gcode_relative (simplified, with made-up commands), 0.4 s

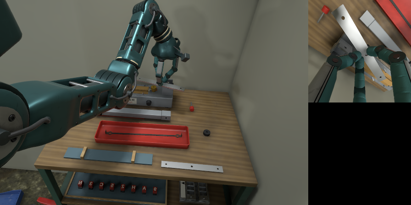R 578 -255 146, -5 2 -100, -16 99 3, 8, tips 0 -5 153, 21 12 153, -7 4 154. Base. Camera -88 -204 574, 78 -3 -63, 0 -100 4

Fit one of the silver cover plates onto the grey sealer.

G91 G1 X56.3 Y73.0 Z-2.0 A-0.4 B-0.2 C8.6 S4.0
